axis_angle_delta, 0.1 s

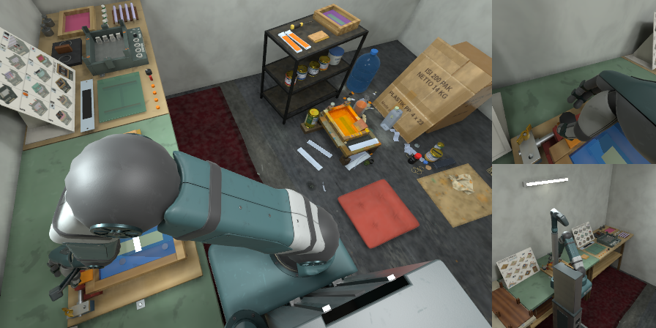R 211 573 93, -32 44 -84, 81 59 0, 40, tips 15 19 124, 24 75 126, 7 74 125. Base. Camera 3 150 766, 47 -18 -87, -35 -94 0

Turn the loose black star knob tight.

position: -0.1 0.1 1.4; rotation: -0.41 -0.59 0.70 5.8; gripper: 3.5; thumb: 0.1 0.5 -0.1; index: 0.0 -0.3 -0.1; middle: 0.0 -0.2 -0.1
base: 0.0 0.0 0.0
